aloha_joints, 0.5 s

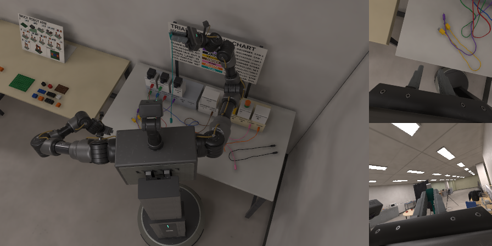R joints 76 26 -17 99 -41 31 100, 493 -107 891, -13 90 42, 99 15 0, 17. L joints 36 67 -56 131 -66 -36 111, 392 342 208, 34 -16 -93, -42 -91 0, 36. Torso joints 927. Base. Camera -492 -102 1874, 48 -2 -88, -7 -100 -1
[0.626, 1.167, -0.980, 2.283, -1.158, -0.621, 1.935, 0.33, 1.327, 0.462, -0.298, 1.721, -0.708, 0.542, 1.753, 0.15, 0.927, 0.000, 0.000, 0.000]

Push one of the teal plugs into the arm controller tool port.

[0.626, 1.166, -0.981, 2.285, -1.160, -0.623, 1.938, 0.33, 1.326, 0.464, -0.297, 1.721, -0.708, 0.543, 1.753, 0.00, 0.927, 0.000, 0.000, -0.042]
